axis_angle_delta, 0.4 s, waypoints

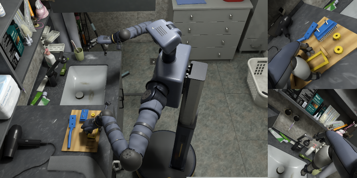R 549 -150 1204, 48 13 -87, 84 22 50, 96, tips 15 -12 123, 21 106 124, 4 106 125, -13 107 122, -28 104 102. L 394 334 1042, 1 0 -100, -99 -12 0, 60, tips 15 -9 125, 24 -85 126, 6 -84 125, -10 -40 66, -21 -39 60. Base. Camera -105 980 2323, 22 -60 -77, -95 -30 -3

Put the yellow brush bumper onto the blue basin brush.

right position: 0.0 0.0 0.0; thumb: 0.0 0.0 0.0; index: 0.0 0.0 0.0; middle: 0.0 0.0 0.0; ring: 0.0 0.0 0.0; little: 0.0 0.0 0.0
left position: -0.1 -0.1 0.0; rotation: -0.61 0.80 0.00 0.5; gripper: 5.0; thumb: 0.0 -0.9 0.0; index: 0.0 0.5 0.0; middle: 0.0 0.6 0.0; ring: 0.0 0.0 -0.1; little: 0.0 0.0 -0.1
